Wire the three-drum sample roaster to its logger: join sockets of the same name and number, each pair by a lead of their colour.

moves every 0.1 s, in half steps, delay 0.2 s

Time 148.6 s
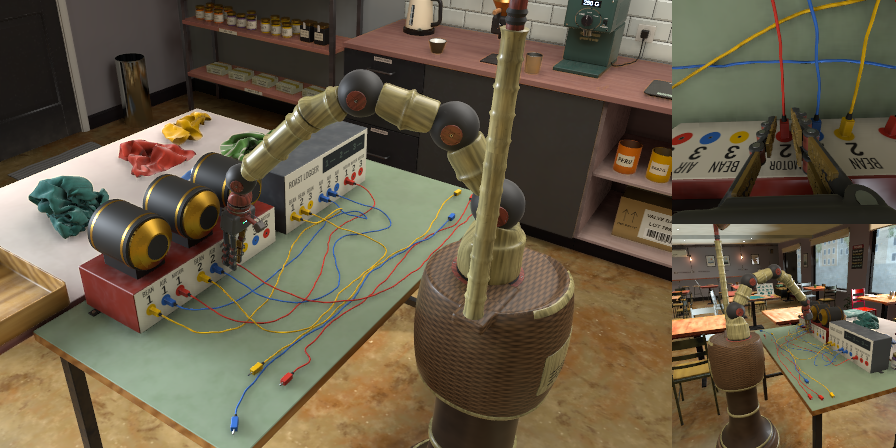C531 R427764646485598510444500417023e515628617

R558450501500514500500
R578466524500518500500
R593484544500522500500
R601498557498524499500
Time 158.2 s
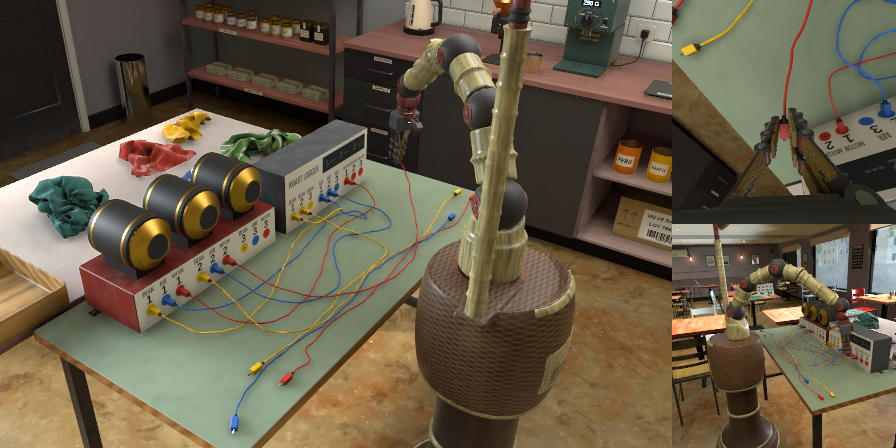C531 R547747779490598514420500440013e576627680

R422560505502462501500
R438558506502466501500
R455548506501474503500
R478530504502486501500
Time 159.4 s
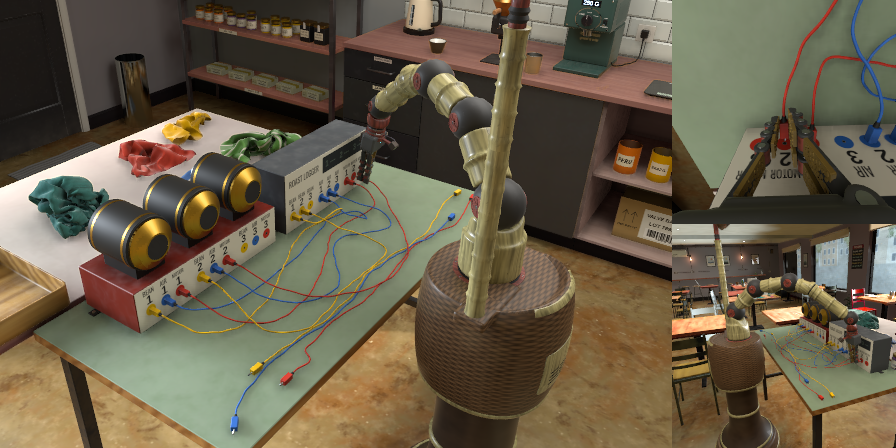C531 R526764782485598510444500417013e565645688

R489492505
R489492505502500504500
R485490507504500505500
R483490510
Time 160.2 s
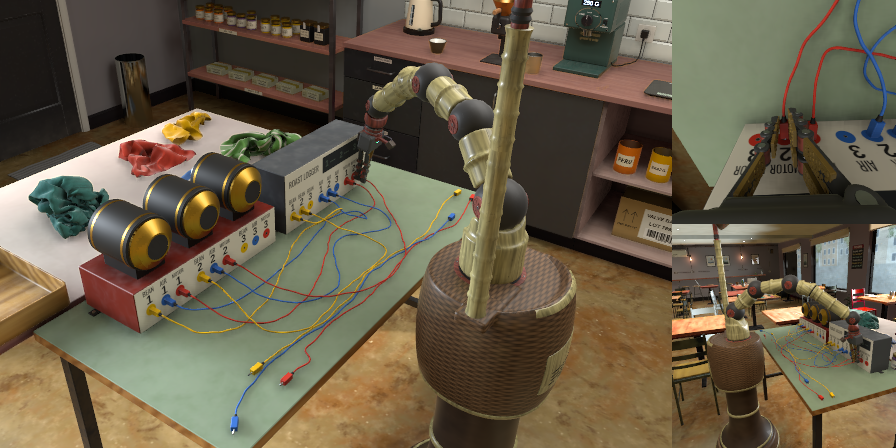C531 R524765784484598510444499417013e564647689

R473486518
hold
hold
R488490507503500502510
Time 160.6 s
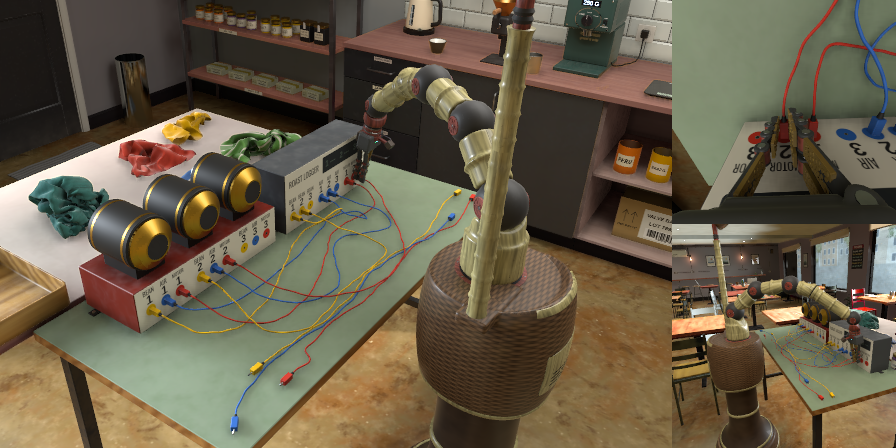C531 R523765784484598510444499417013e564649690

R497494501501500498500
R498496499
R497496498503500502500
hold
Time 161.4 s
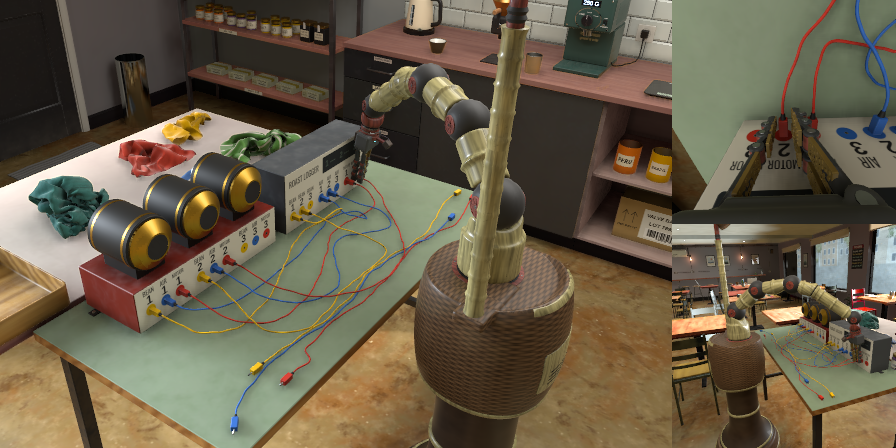C531 R523764784485598510444500417023e564647689

hold
hold
hold
hold
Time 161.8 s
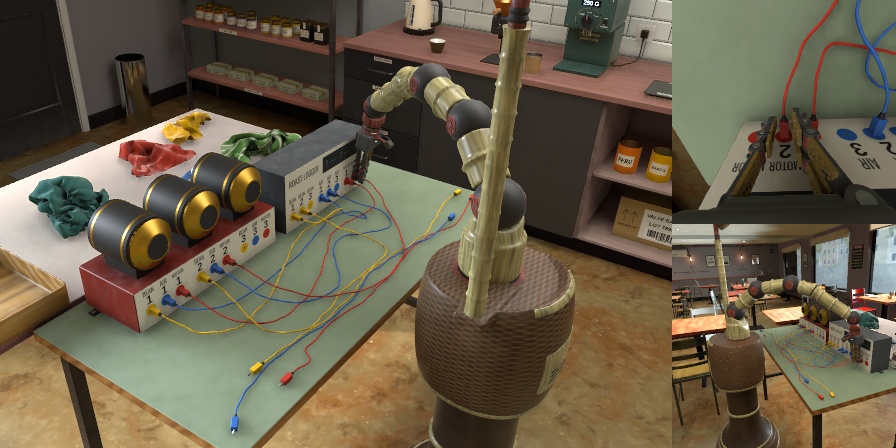C531 R523765784485598510444500417023e564647689

hold
R501494496
hold
hold
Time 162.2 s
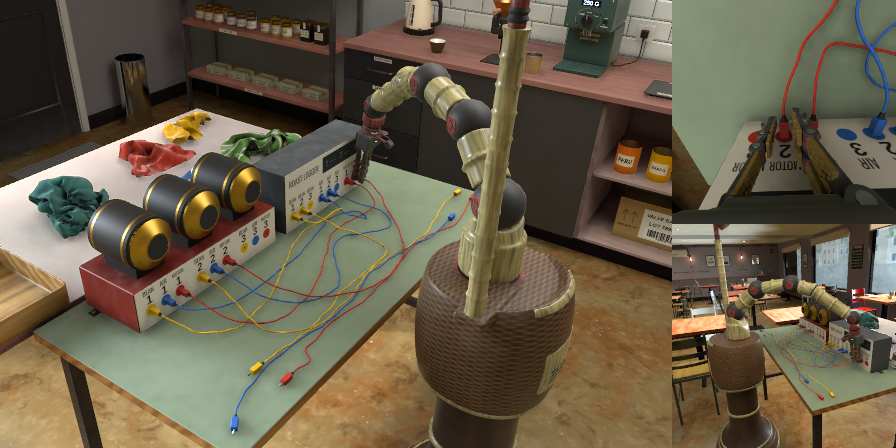C531 R523764784485598510444500417023e564647689

hold
R508482491
R519468486500502500500
R535454480500512500500
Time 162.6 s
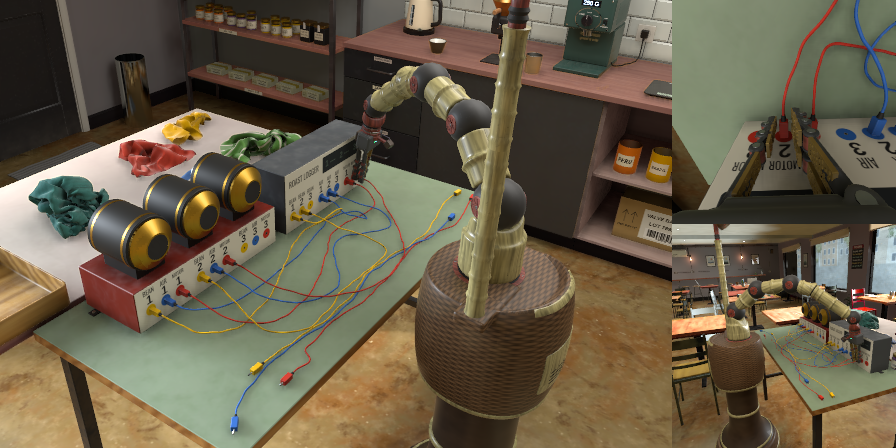C531 R523764784485598510444500417023e564646689

R549454478500524500500
R562466484500532500500
R570486490500538500500
R574502495498540499500
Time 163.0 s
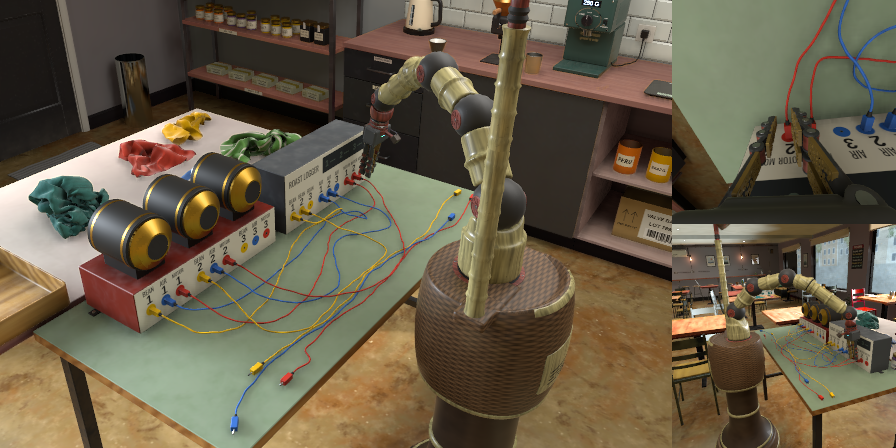C531 R535755780487598513430500428023e569636684

R572502498498540499500
R573504496500540500500
R574502495501542498500
R575500493501542498500
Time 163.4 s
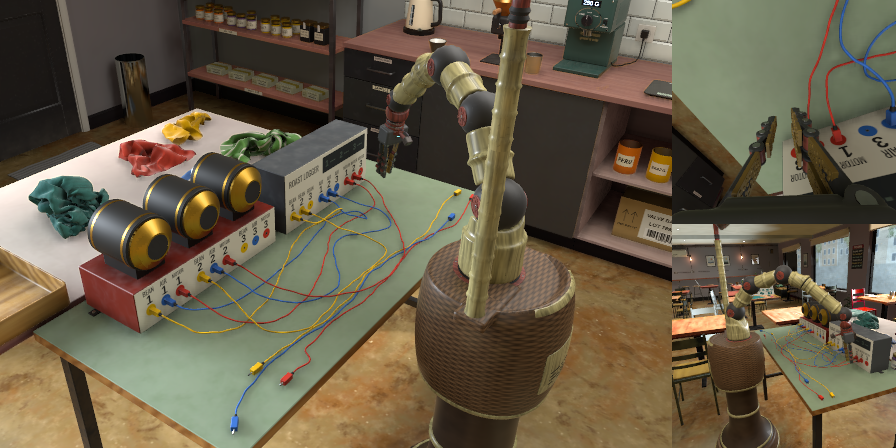C531 R548757780490598516414499449023e576632683

R574500495500540500500
R577504494498540499500
R575504496499540497500
R573502496501542498500
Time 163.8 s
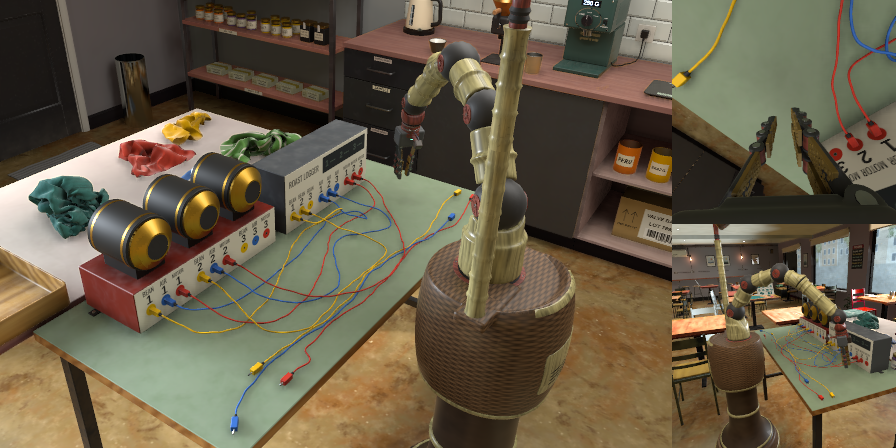C531 R564758779495598518403499476023e582630682

R574502495501542498500
R575502493500540500500
R575504493500540500500
R575504496500540500500
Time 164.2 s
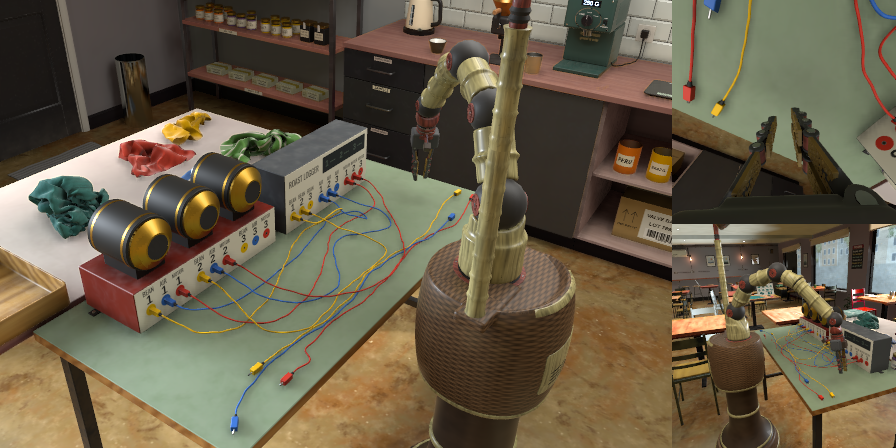C531 R579760778501598518400499506023e588629682

R575504496499540497500
R574504495499540497500
R572508494501542498500
R567516495500542500500
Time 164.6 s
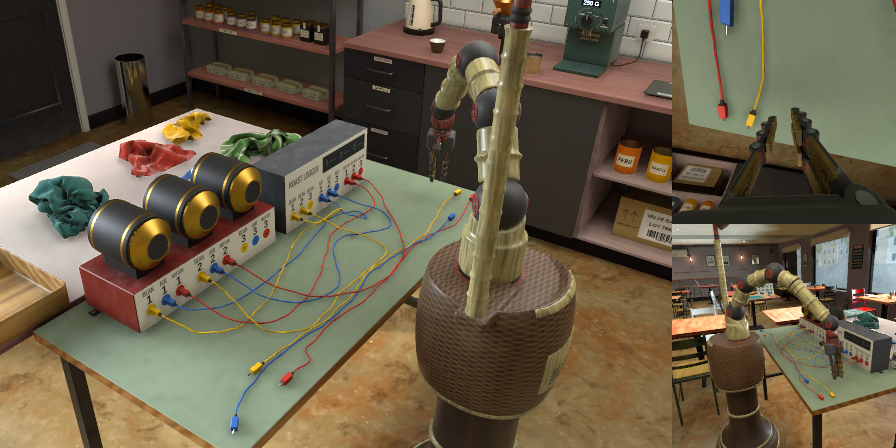C531 R597762778507598517408500538023e594630683

R557524495500540500500
R541528497501534498500
R527526496501528498500
R511518495500516500500
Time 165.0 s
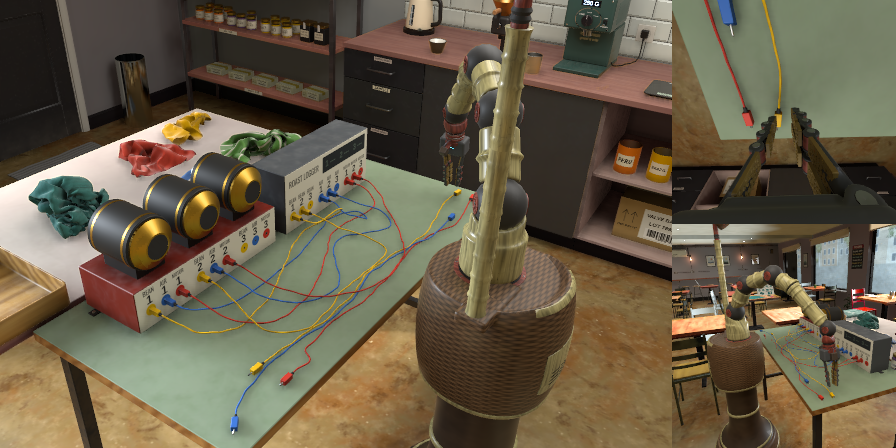C531 R608767777511598515421499562023e598633685

R502510497500506500500
R499500497
hold
hold
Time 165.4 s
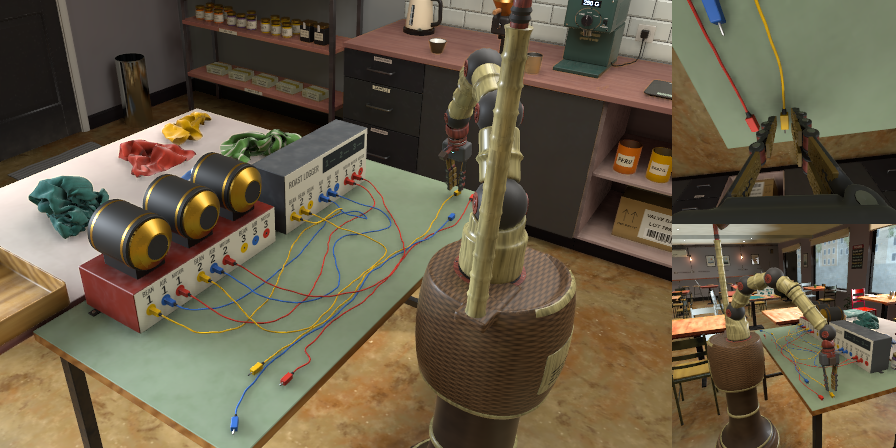C531 R609770777511598514425500566023e599636686

hold
hold
hold
R499496497
R498496499
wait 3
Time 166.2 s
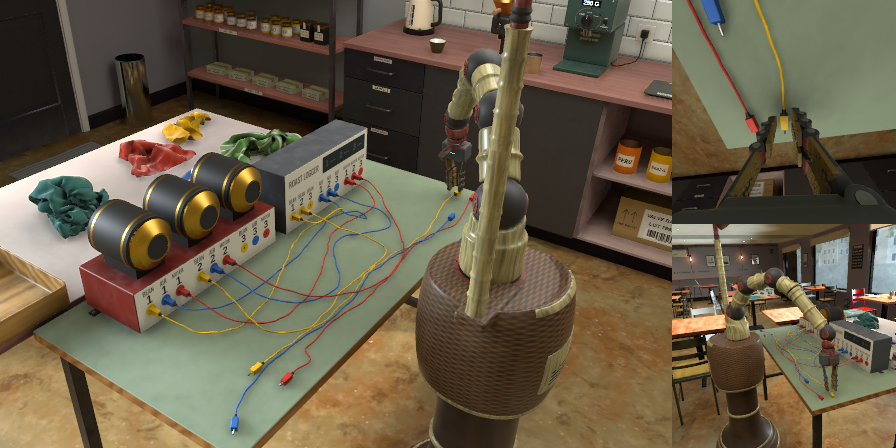C531 R608770777511598514424500565023e598636686

R501502496
R501510496
R501520498
R501524498501502498500
R501520498
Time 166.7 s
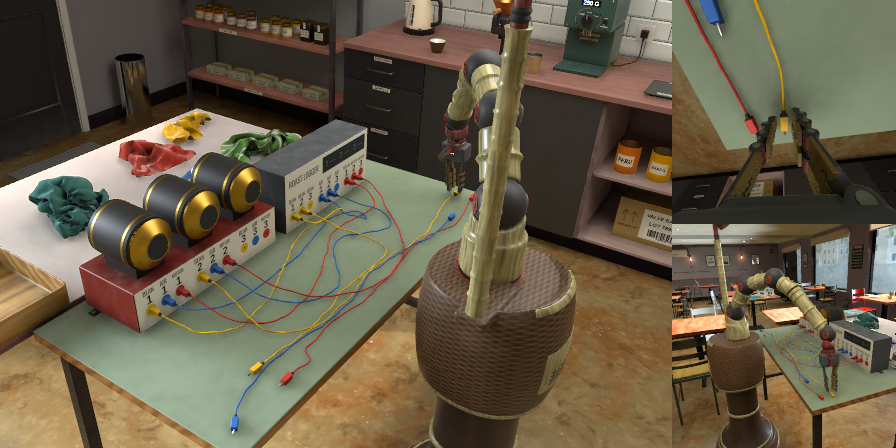C531 R608772777511598514424500565023e598638687

R499510497
R501502496500500500500
hold
R501498496
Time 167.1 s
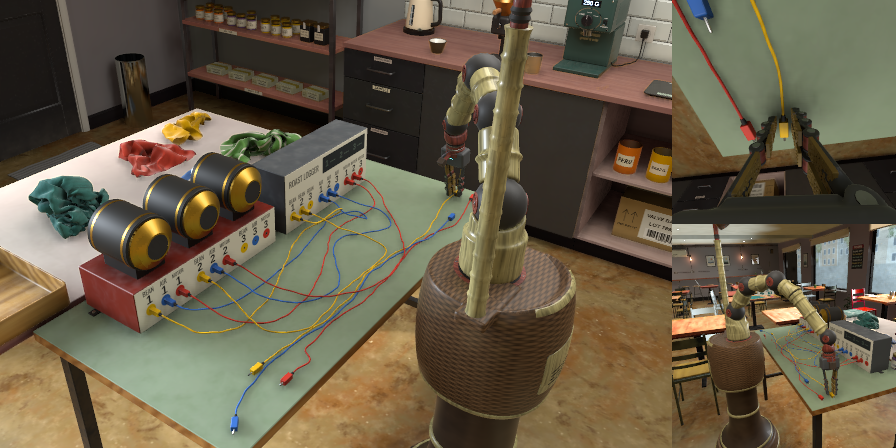C531 R608776778512598514425500566023e598640688

hold
R499498497500500500476
hold
hold
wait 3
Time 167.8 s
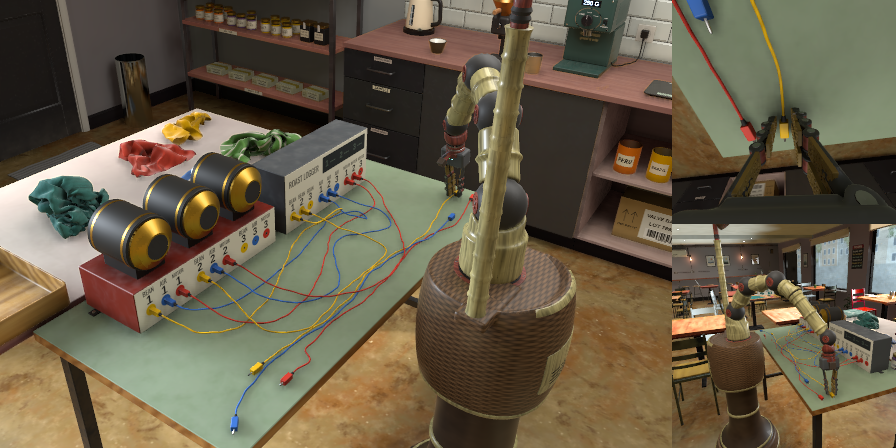C531 R608776778512598514425500566022e598640688

hold
hold
hold
hold
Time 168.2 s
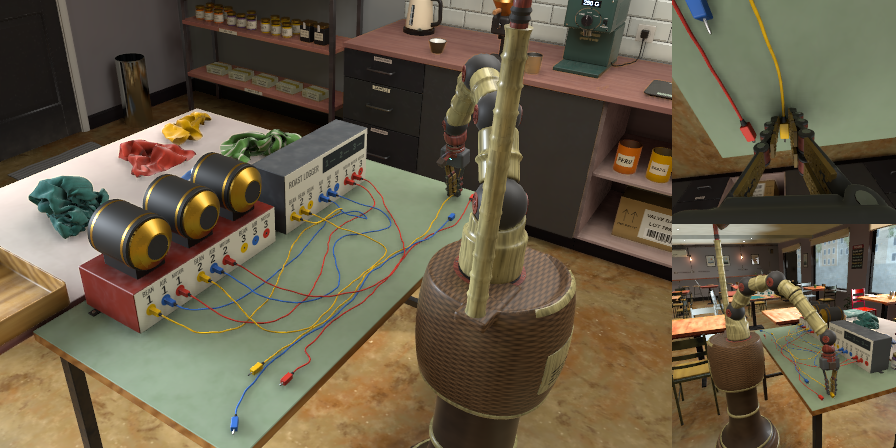C531 R608776778512598514425500566014e598640688

hold
hold
hold
hold
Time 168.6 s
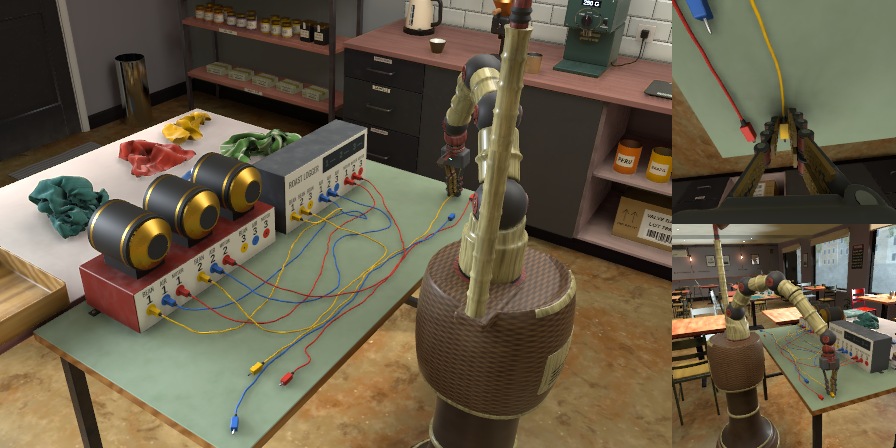C531 R608776778512598514425500566013e598640688

R502472497
R498446499500498500500
R487420505500490500500
R468416512500478500500
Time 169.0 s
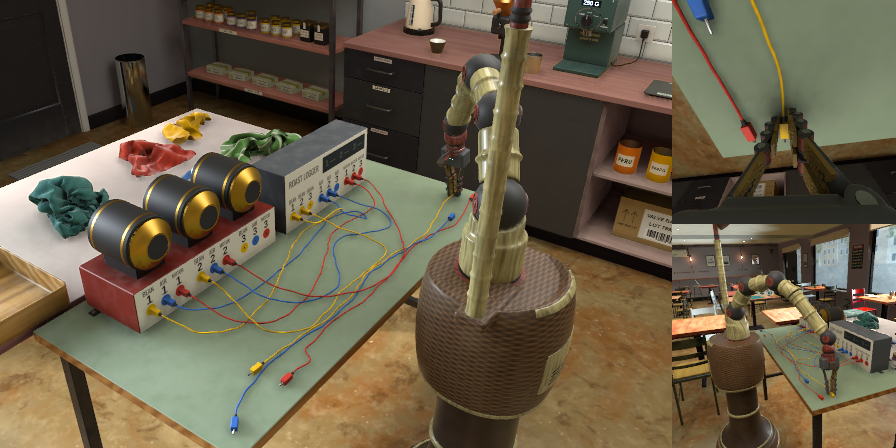C531 R608773777512598514425500566013e598637687

R438436523500470500500
R411466531500466500500
R392488530500462500500
R388492523500462500500
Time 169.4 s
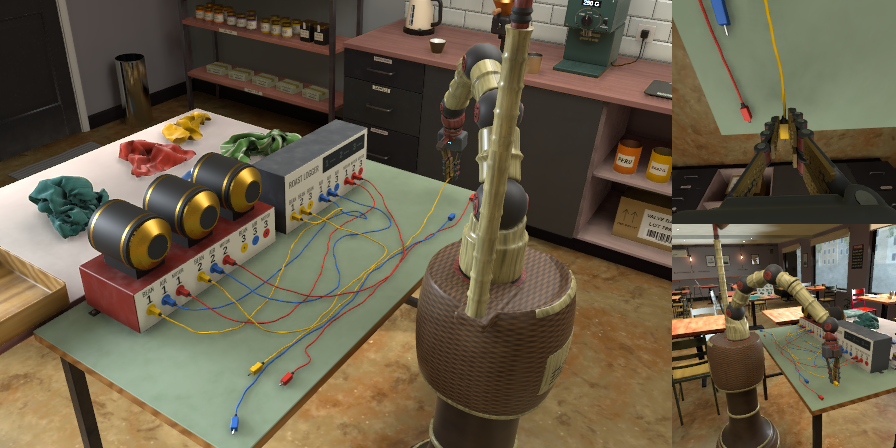C531 R599759781510598516415500553013e593632685

R386490504501462503500
R387490488501462503500
R388488472502462501500
R392490460502462501500
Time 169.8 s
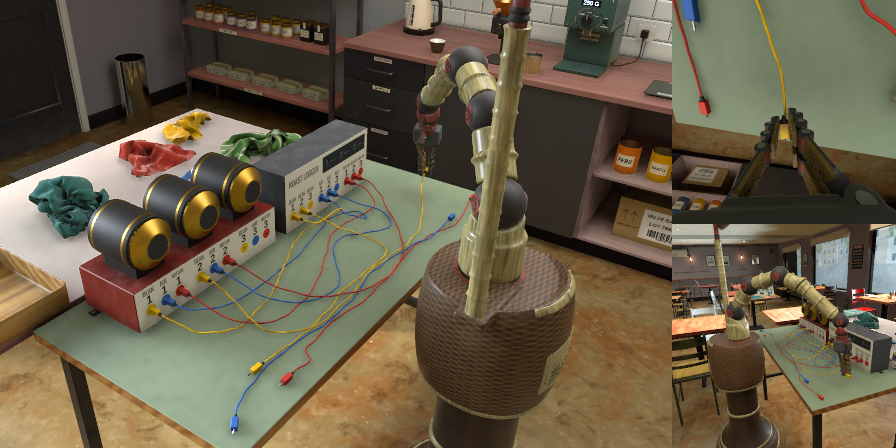C531 R573758785505598517403500524013e583633685

R395492448499462502500
R399494438499462502500
R404494432499462502500
R407494427499462502500
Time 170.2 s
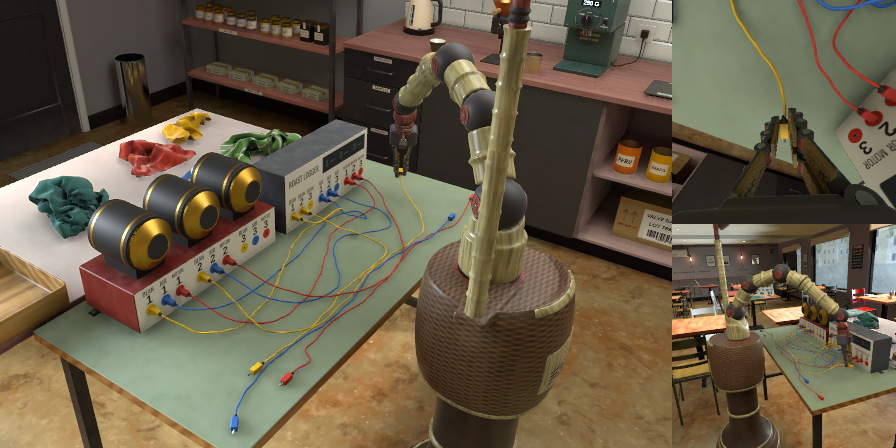C531 R553757777501598518400501500013e573630680

R409492423499462502500
R413494419499462502500
R416492418499462502500
R418494415499464502500
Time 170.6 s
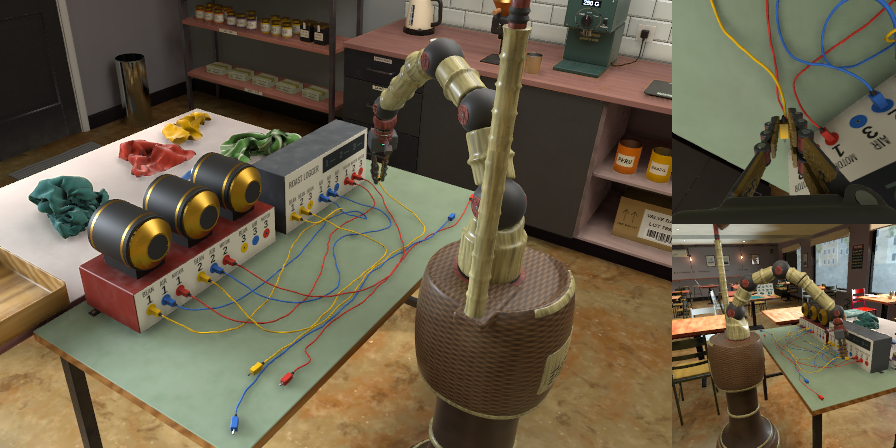C531 R533757763495598518404501473013e565624672

R418494415499462502500
R419494413500462500500
R419496413500462500500
R421500414497462501500
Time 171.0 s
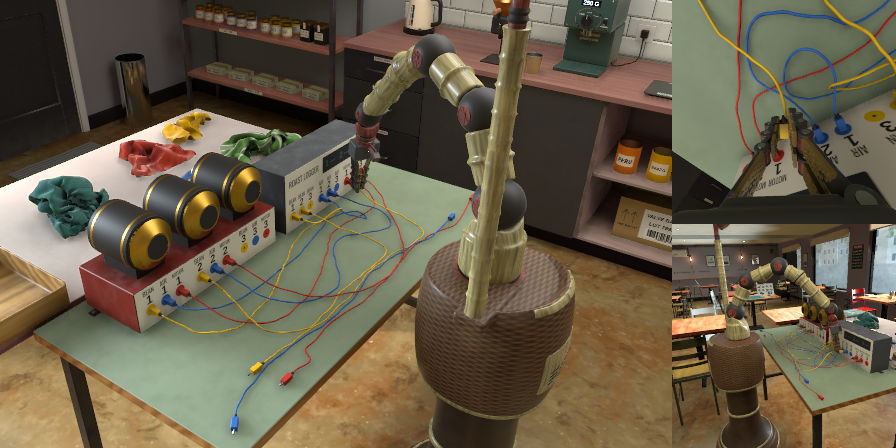C531 R515756746491598516415500448013e558620663

R423510425497462501500
R427520440499464502500
R442530460499468502500
R459528479499474502500
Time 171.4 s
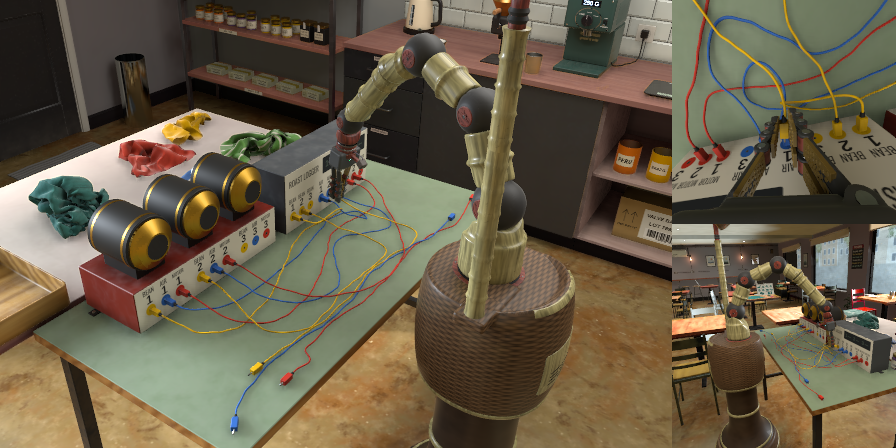C531 R498758730487598513432501427013e551620658

R479522495499484502500
R492512502
R499504502
hold
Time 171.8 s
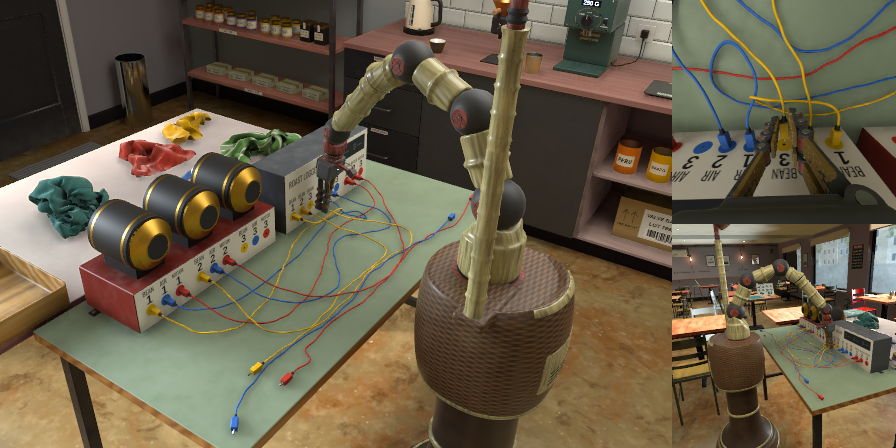C531 R490764726485598510444500417013e547624659

hold
hold
hold
hold
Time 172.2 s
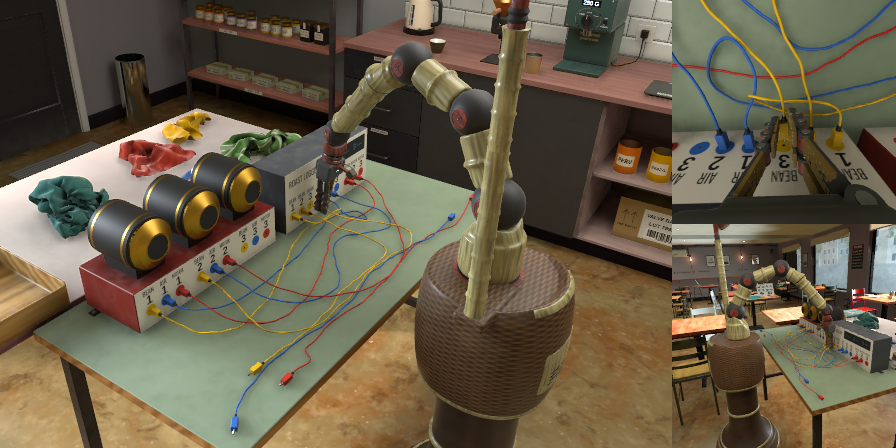C531 R490765726485598510444500417013e547625659

R503496499
hold
R503496499
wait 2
R499498502
R495496504
R494496505
R491494506502500501500
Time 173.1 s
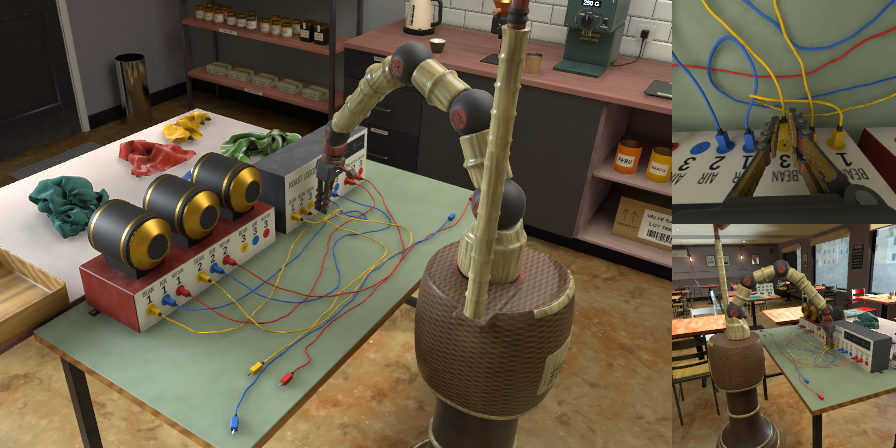C531 R489765727485598510444500417013e547625660

R491496506502500504500
R489494505
R490492508502500504500
R486492510
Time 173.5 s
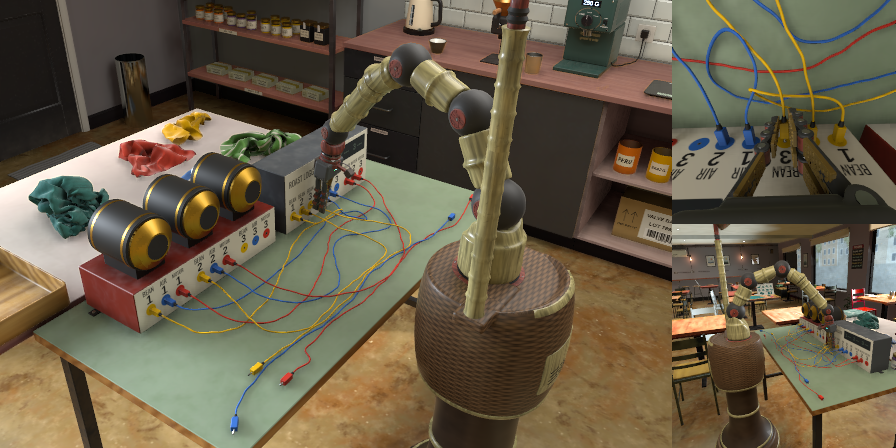C531 R488765728484598510444500417013e546626660

R485492511504500505500
R483490510
R482490512
R477490516
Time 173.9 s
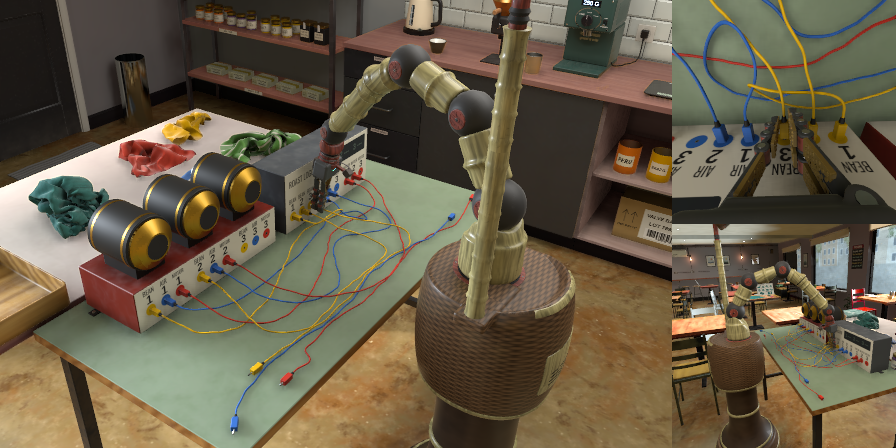C531 R487765729484598510445500417013e545627661

R475488519505500506500
R473488518507500507500
R477488516
hold
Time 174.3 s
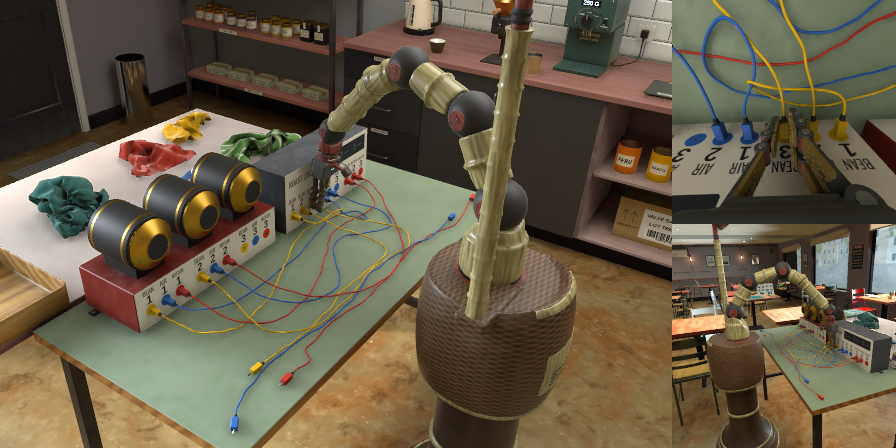C531 R486765730484598510445499417013e544628662

hold
R489492509503500502510
R499496502500500500500
R500496500
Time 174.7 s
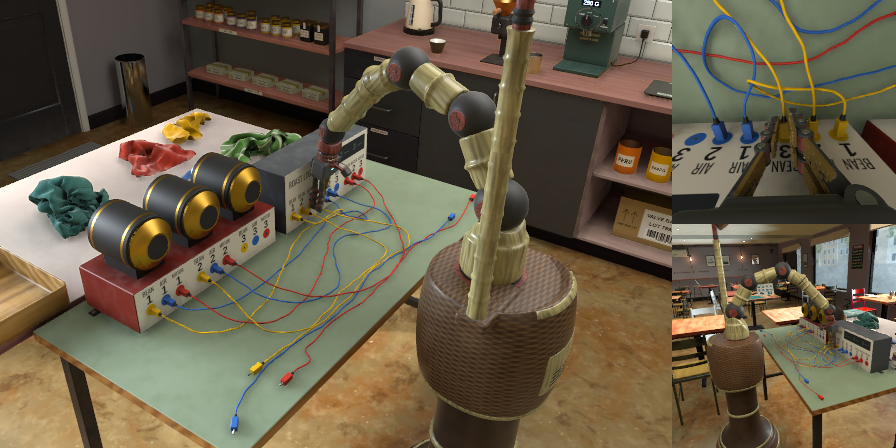C531 R486765730484598510445500417013e544629662

R501498498502502501500
hold
hold
hold
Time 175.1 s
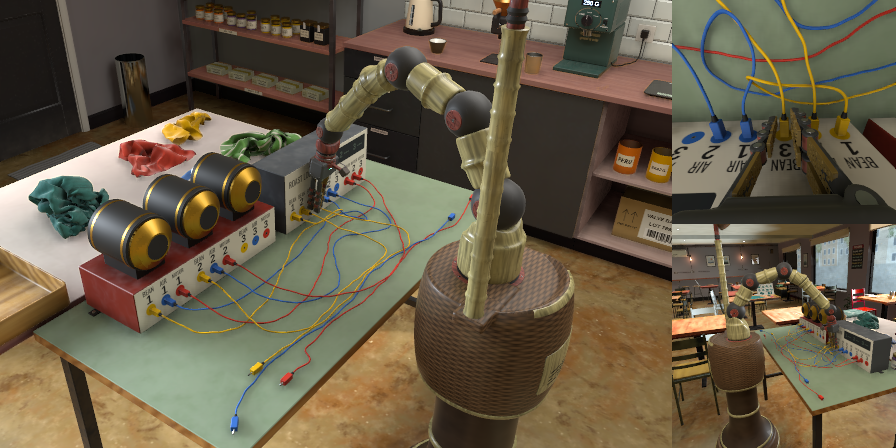C531 R485765730486599510444500417023e544628661

R501496498
hold
hold
hold
